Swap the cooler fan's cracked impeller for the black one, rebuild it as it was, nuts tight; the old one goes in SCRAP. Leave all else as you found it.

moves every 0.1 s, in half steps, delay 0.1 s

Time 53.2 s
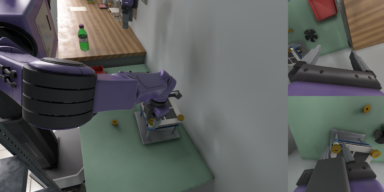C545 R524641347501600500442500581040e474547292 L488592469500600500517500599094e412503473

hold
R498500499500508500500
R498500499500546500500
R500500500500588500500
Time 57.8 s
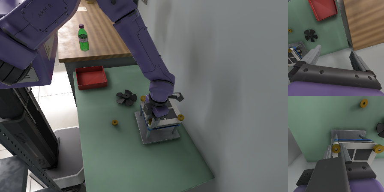C545 R524641347500600500455500589029e470524362 L488592469500600500517500599094e412503473

R498500499500362500500
R498500499500358500500
R500500500500356500500
R500500500500356500500
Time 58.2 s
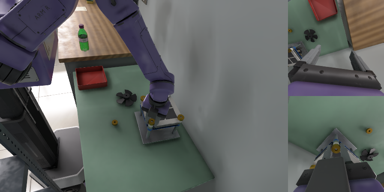C545 R524641347500600500404500526029e471522355 L488592469500600500517500599094e412503473

R500500500500356500500
R500500500500358500500
R500500500499358502500e508498432
R500500500499358502500
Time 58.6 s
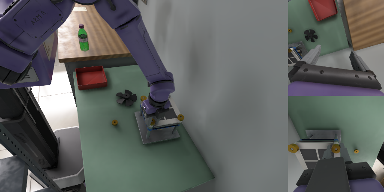C545 R524641347500600500415500448029e472520346 L488592469500600500517500599094e412503473

R500500500499356502500
R500500500500356503500
R500500500500358503500
R500500500499358502500
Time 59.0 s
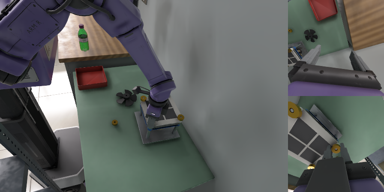C545 R524641347500600500479500402029e474520335 L488592469500600500517500599094e412503473

R500500500500358500500
R500500500500358500500
R500500500500358500500
R500500500500356500500
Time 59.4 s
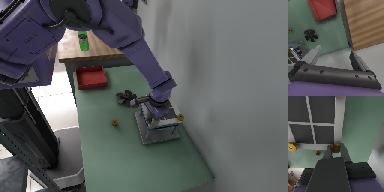C545 R524641347500600500556500417029e474523324 L488592469500600500517500599094e412503473

R499500502500356500500e502534427
R499500502500356500500
R499500502500358500500
R499500502502358501500
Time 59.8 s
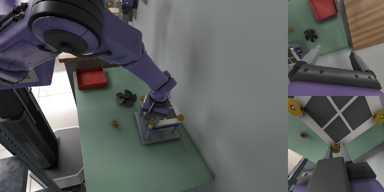C545 R524641347500600500597500475029e475527313 L489592469500600500517500599094e412503473

R499500502502358501500
R499500502502358501500e500548443
R499500502500358500500
R499500502499358502500
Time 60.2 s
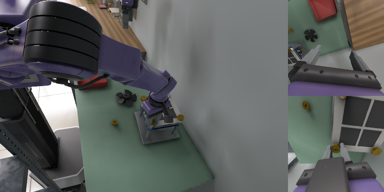C545 R525641347500600500580500561029e475534303 L489592469500600500517500599094e412503473

R499500502499356502500
R499500502499356502500e497544463
R499500502499356502500
R497500500500358500500
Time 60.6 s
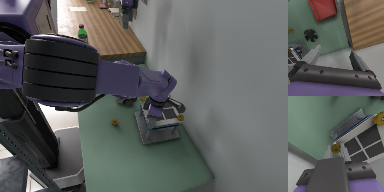C545 R525641347500600500521500598029e475541297 L489592469500600500517500599094e412503473

R497500500500364500500
R497500500500402500500
R497500500500444500511
hold
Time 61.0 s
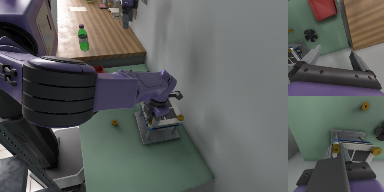C545 R525641347500600500445500583034e474546292 L489592469500600500517500599094e412503473

R500500500500502500500
R502500501500546500500e501494506
R502500501500590500500
R500500500500624500500
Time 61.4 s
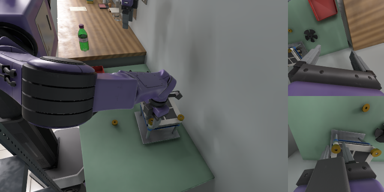C545 R524641347500600500446500584040e474547292 L488592469500600500517500599094e412503473

R500500500500638500500
R498500499500642500500e503464527
R500498500500642500500
R500498500500644500500
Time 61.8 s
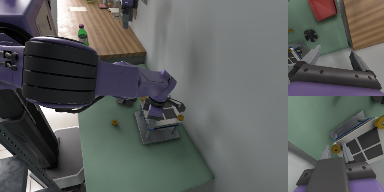C545 R524641347500600500515500599040e475542296 L488592469500600500517500599094e412503473

R500500500500644500500e502460538
R500500500500644500500
R500498500500642500500
R500498500500642500500
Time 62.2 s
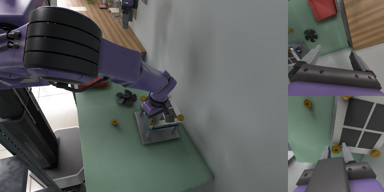C545 R524641347500600500587500548040e475535302 L488592469500600500517500599094e412503473

R500498500500642500500e501460556
R500500500500644500500
R500500500500644500500
R501500498500644500500
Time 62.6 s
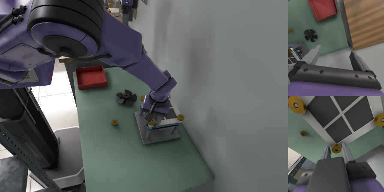C545 R524641347500600500595500470040e475528311 L488592469500600500517500599094e412503473

R501498498500642500500
R500498500500642500500e495476564
R500498500500642500500
R500500500500642500500
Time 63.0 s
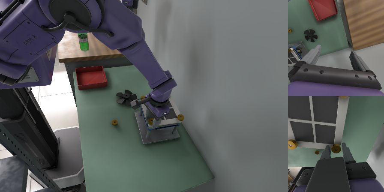C545 R524641347500600500553500415040e475523323 L488592469500600500517500599094e412503473

R500500500500642500500
R500500500500642500500
R500500500500644500500
R500500500500644500500
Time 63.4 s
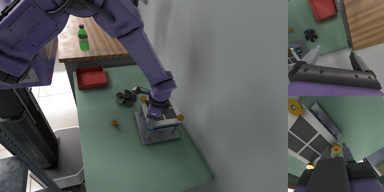C545 R524641347500600500465500406040e474521334 L488592469500600500517500599094e412503472

R500500500500642500500
R500500500500642500500e493500557
R500498500500642500500
R500498500498642499500
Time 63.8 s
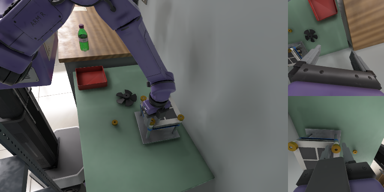C545 R524641347500600500408500461040e472520344 L488592469500600500517500599094e412503472

R500500500498642499500
R500500500500642497500
R500500500501642498500
R500500500501644498500
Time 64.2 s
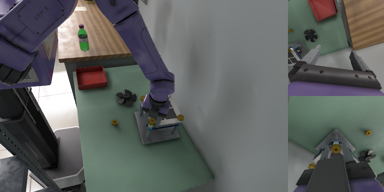C545 R524641347500600500405500530040e471522354 L488592469500600500517500599094e412503473

R500500500500636500500
R500500500500598500500
R500500500500554500500
hold
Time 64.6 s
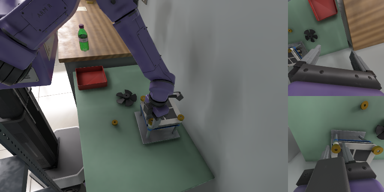C545 R524641347500600500455500589040e470524362 L488592469500600500517500599094e412503473

R500500500500504500460
hold
hold
hold
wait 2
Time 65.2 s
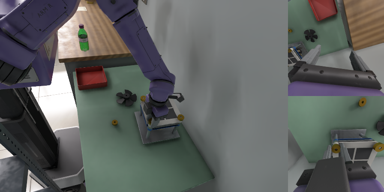C545 R524641347500600500459500591029e470524363 L488592469500600500517500599094e412503473

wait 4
R502500501500454500500
R502500501500410500500
R500500500500374500500
R500500500500362500500
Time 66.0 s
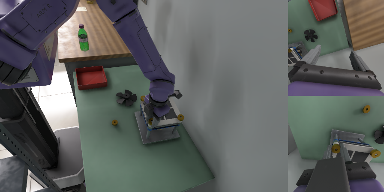C545 R524641347500600500442500582029e470524361 L488592469500600500517500599094e412503473

R500500500500358500500
R500500500500356500500
R502500501500356500500
R502500501500356500500
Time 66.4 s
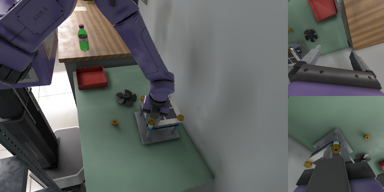C545 R524641347500600500400500506029e471521352 L488592469500600500517500599094e412503473

R502500501500358500500
R502500501500358500500e508498432
R502500501500358500500
R502500501499356502500
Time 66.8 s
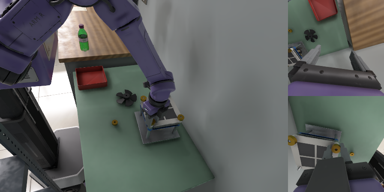C545 R524641347500600500427500432029e472520343 L488592469500600500517500599094e412503473

R502500501499356502500
R502500501499356502500
R502500501499358502500
R502500501500358500500
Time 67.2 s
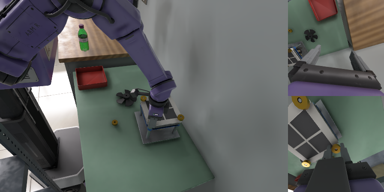C545 R524641347500600500499500400029e474521332 L488592469500600500517500599094e412503473

R502500501500358500500
R502500501500356500500e506526425
R502500501500356500500
R502500501500356500500
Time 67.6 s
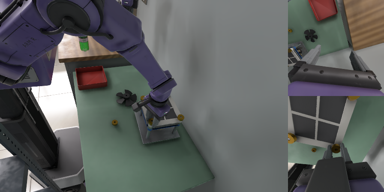C545 R524641347500600500572500431029e475524321 L488592469500600500517500599094e412503473

R500500503500358500500
R500500503500358500500
R500500503500358500500e499544437
R500500503500358500500
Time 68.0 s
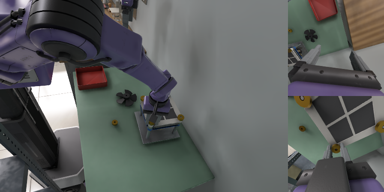C545 R524641347500600500600500494029e475529310 L488592469500600500517500599094e412503473

R500500503500358500500
R500500503500356500500
R499500502500356500500e497546453
R499500502500356500500
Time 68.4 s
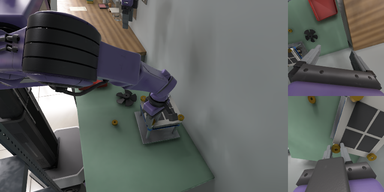C545 R525641347500600500566500575029e475536301 L488592469500600500517500599094e412503473

R499500502500358500500
R499500502499358502500
R499500502499356502500e499540474
R499500502499364502500
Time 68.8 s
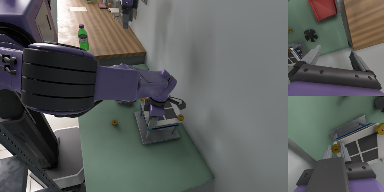C545 R525641347500600500491500600029e475543295 L488592469500600500517500599094e412503473

R499498502500402500500
R499496502500446500500
hold
R499496502
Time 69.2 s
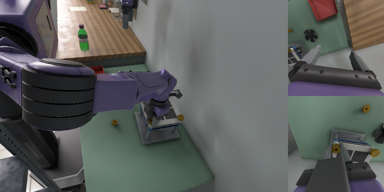C545 R525640347500600500442500581029e474547292 L488592469500600500517500599094e412503473

hold
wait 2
R501478498500512500500
R504458491500530500500
R514454468500564500500
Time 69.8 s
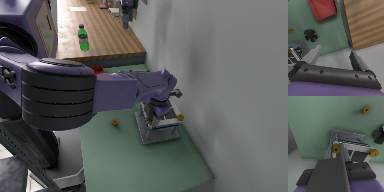C545 R525640347500600500442500581029e474547292 L489592469500600500517500599094e412503473

R523466442500596500500
R533494422500620500500e480490483
R537520413500634500500e489500487
R537542413500638500500e499508494
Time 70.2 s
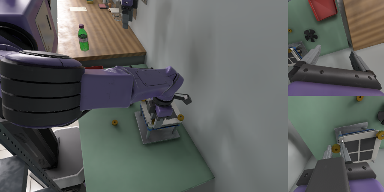C545 R527634342500600500475500597029e471543290 L488592469500600500517500599094e412503473

R534556416500640500500
R531566424500640500500
R528574431498640499500
R525582439498640499500
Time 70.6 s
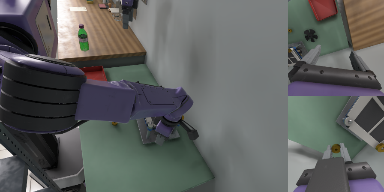C545 R534642326499600501559500581029e471545289 L489592469500600500517500599094e412503473

R522588449498640499500e537524534
R519594457498640499500
R515598466498640499500
R509598477500634500500
